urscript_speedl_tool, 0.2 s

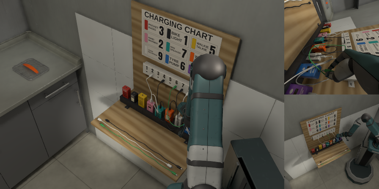R 226 982 936, 47 79 39, -49 -13 86, 0, tips 15 35 124, 16 56 126, 7 45 63. Base. Camera 1989, 0 67 74, 100 0 0

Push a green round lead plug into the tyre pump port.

speedl(in_tool([0.018, -0.012, 0.031, 0.01, 0.03, 0.05]), a=5)
rq_move(255)
set_thumb([-0.004, 0.008, -0.004])
set_index([0.002, -0.014, -0.007])
set_middle([0.000, 0.000, 0.000])
set_base([0.000, 0.000, 0.00])
